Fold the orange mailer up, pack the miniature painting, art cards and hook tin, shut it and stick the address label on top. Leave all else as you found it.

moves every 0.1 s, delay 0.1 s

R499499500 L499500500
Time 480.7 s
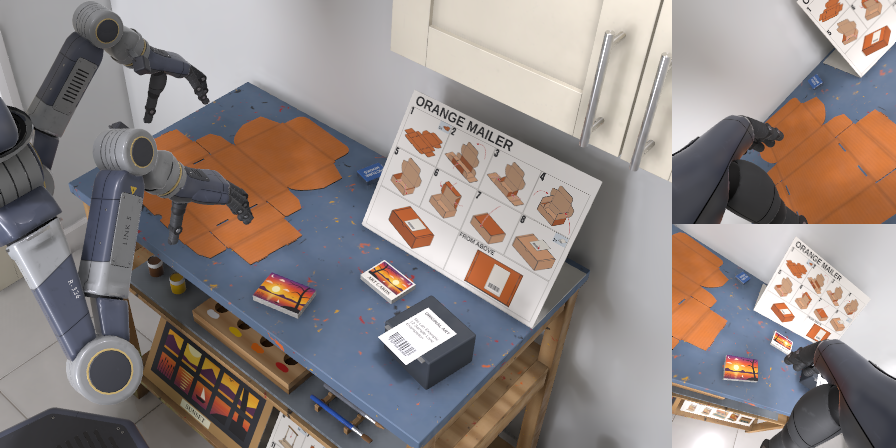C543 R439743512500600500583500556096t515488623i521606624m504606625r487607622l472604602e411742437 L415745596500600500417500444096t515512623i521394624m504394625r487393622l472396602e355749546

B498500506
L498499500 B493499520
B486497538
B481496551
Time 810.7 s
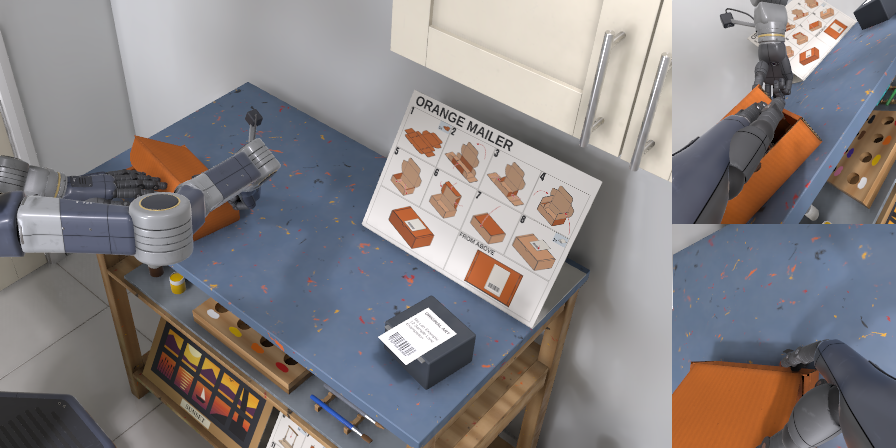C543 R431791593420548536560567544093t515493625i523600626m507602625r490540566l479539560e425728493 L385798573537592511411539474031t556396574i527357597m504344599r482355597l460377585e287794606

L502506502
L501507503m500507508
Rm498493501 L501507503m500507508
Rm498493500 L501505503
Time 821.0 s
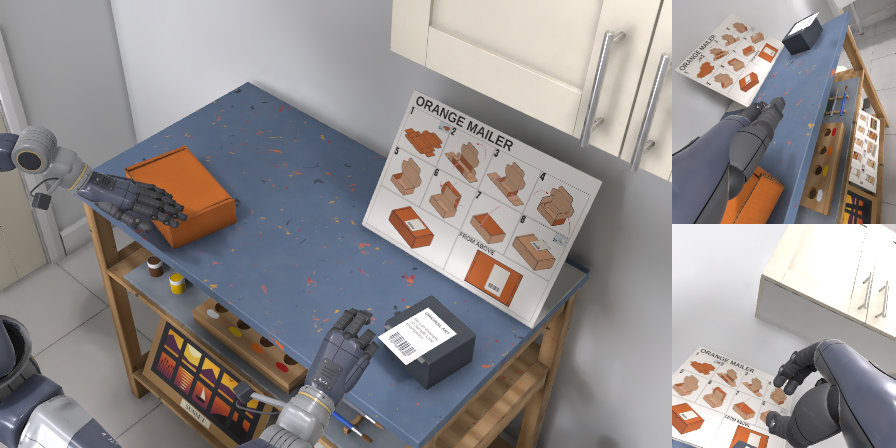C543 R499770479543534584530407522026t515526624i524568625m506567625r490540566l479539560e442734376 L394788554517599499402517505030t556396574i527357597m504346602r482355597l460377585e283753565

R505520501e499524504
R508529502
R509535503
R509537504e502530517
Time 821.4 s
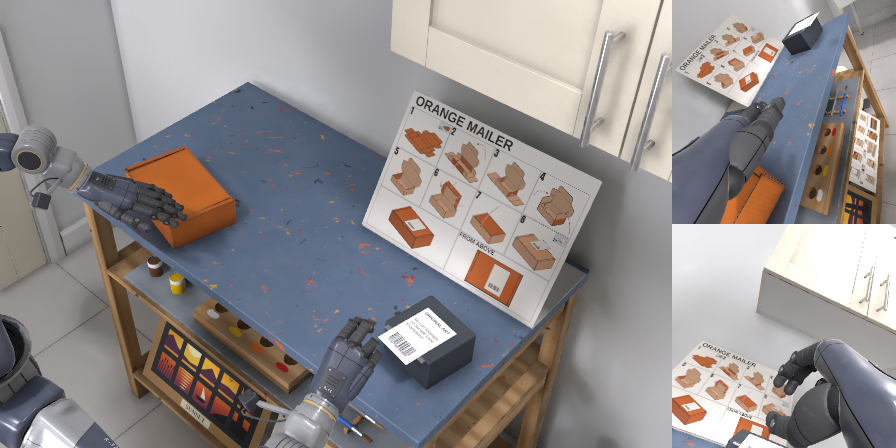C543 R501778480543534584530407522026t515526624i524568625m506567625r490540566l479539560e442742378 L394788554517598499402517505030t556396574i527357597m504346602r482355597l460377585e283753565

R509534504e500530517
R510526505
R509517506
R505508504
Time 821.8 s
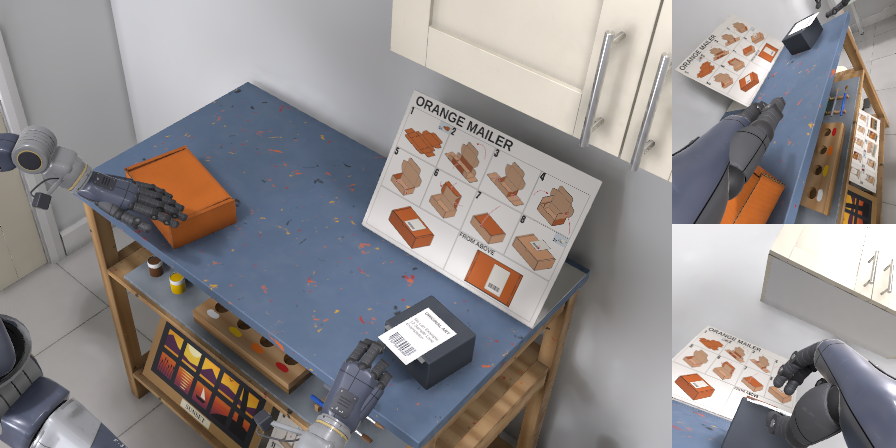C543 R506793482543534584530407522026t515526624i524568625m506567625r490540566l479539560e443754385 L394788554517598499402517505030t556396574i527357597m504346602r482355597l460377585e283753565

R501502501
hold
hold
R506499504
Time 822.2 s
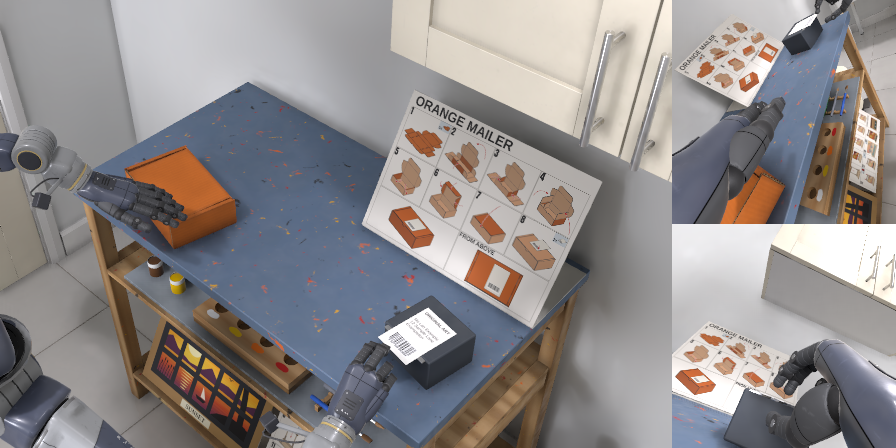C543 R507796484543534584530407522026t515526624i524568625m506567625r490540566l479539560e444756388 L394788554517598499402517505030t556396574i527357597m504346602r482355597l460377585e283753565

R512499509
R513499511
R512499510
R512499509
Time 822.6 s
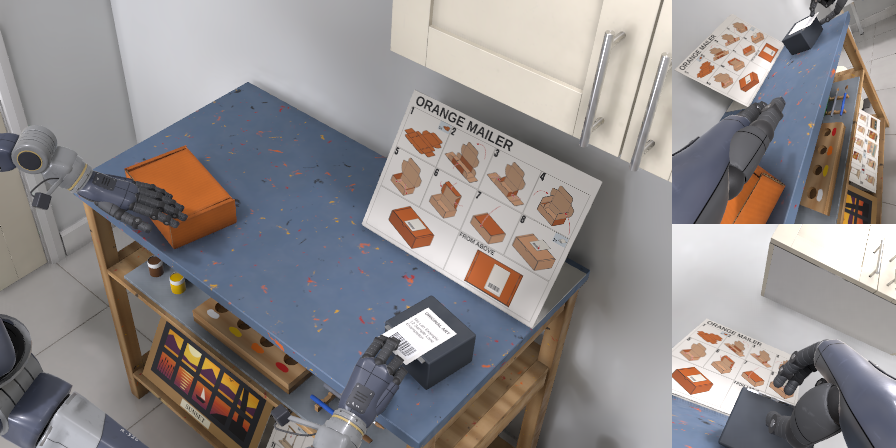C543 R513795487543534584530407522026t515526624i524568625m506567625r490540566l479539560e445756392 L394788554517599499402517505030t556396574i527357597m504346602r482355597l460377585e283753565

R511499508
R506499505
hold
hold
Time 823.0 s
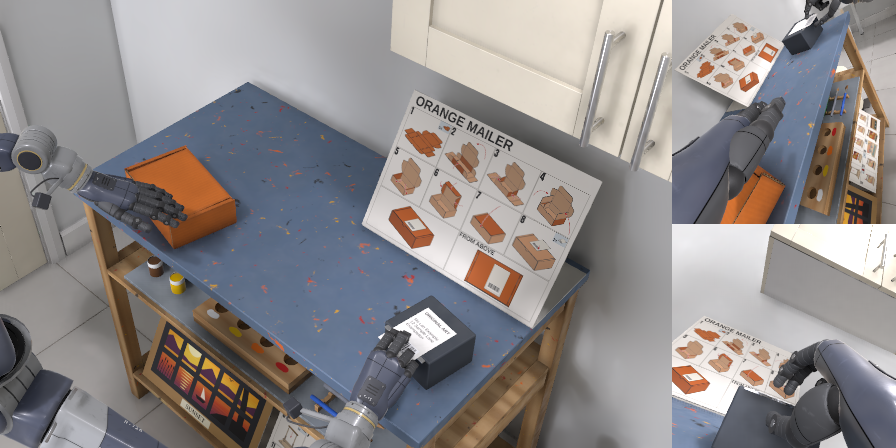C543 R517795490543534584530407522026t515526624i524568625m506567625r490540566l479539560e447757398 L394788554517599499402517505030t556396574i527357597m504346602r482355597l460377585e283753565

hold
hold
Rt500504500i500497500m500496500
Rt500505500i500496500
Rt500505500m500495500
